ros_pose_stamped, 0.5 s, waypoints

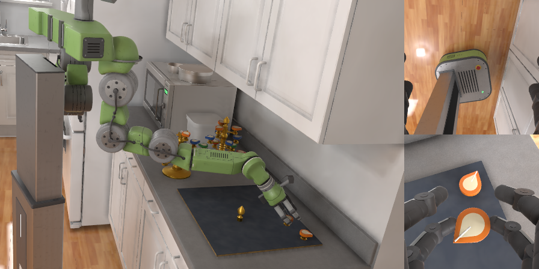R 616 -563 102, 59 -39 -71, -54 -84 0, 46, tips 18 -31 147, 18 31 147, -18 25 147, -18 -23 146. L 163 531 128, 0 0 -100, 98 -21 0, 126, tips 18 74 147, 18 -74 147, -18 -74 147, -18 74 147. Base. Camera -549 -1490 893, 57 74 -35, 81 -57 13
right_pose: {position: {x: 0.6157, y: -0.5629, z: 0.1023}, orientation: {x: 0.886, y: -0.261, z: 0.368, w: 0.109}}
right_gripper: {position: 0.0459}
right_thumb: {thumb_x: 0.0184, thumb_y: -0.0309, thumb_z: 0.1466}
right_index: {index_x: 0.0184, index_y: 0.0310, index_z: 0.1467}
right_middle: {middle_x: -0.0184, middle_y: 0.0251, middle_z: 0.1466}
right_ring: {ring_x: -0.0184, ring_y: -0.0229, ring_z: 0.1459}
left_pose: {position: {x: 0.1635, y: 0.5314, z: 0.1276}, orientation: {x: -0.777, y: -0.630, z: 0.000, w: 0.001}}
left_gripper: {position: 0.1261}
left_thumb: {thumb_x: 0.0184, thumb_y: 0.0740, thumb_z: 0.1466}
left_index: {index_x: 0.0184, index_y: -0.0741, index_z: 0.1465}
left_middle: {middle_x: -0.0184, middle_y: -0.0741, middle_z: 0.1465}
left_ring: {ring_x: -0.0184, ring_y: 0.0741, ring_z: 0.1465}
base: {forward: 0.0000, left: 0.0000, turn_left: 0.000}

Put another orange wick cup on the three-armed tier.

right_pose: {position: {x: 0.6207, y: -0.4332, z: 0.1399}, orientation: {x: 0.901, y: -0.204, z: 0.373, w: 0.084}}
right_gripper: {position: 0.0458}
right_middle: {middle_x: -0.0184, middle_y: 0.0082, middle_z: 0.1418}
right_ring: {ring_x: -0.0184, ring_y: -0.0066, ring_z: 0.1408}
left_pose: {position: {x: 0.1636, y: 0.5322, z: 0.1274}, orientation: {x: -0.777, y: -0.630, z: 0.000, w: -0.001}}
base: {forward: -0.0001, left: 0.0001, turn_left: 0.000}
